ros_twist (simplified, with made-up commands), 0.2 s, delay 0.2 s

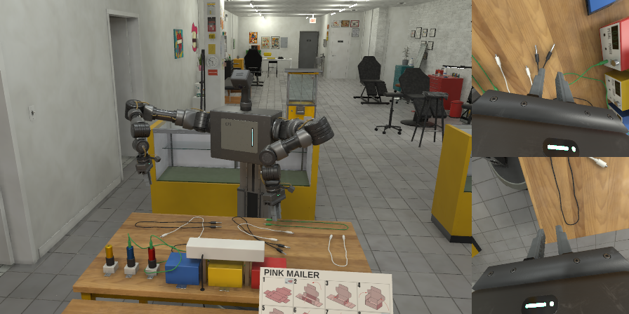R 419 -388 203, -5 13 -99, 94 35 -1, 23. L 435 331 170, 4 16 -99, 97 -23 0, 23. Base. Camera 1944 862 943, -86 -42 -30, -44 90 0

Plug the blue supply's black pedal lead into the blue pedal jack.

right_twist: {linear: {x: 0.000, y: 0.000, z: 0.000}, angular: {x: 0.00, y: 0.00, z: 0.00}}
right_gripper: {position: 0.023}
left_twist: {linear: {x: 0.012, y: -0.058, z: -0.033}, angular: {x: 0.04, y: 0.01, z: 0.73}}
left_gripper: {position: 0.023}
cmd_vel: {linear: {x: 0.000, y: 0.000}, angular: {z: 0.00}}
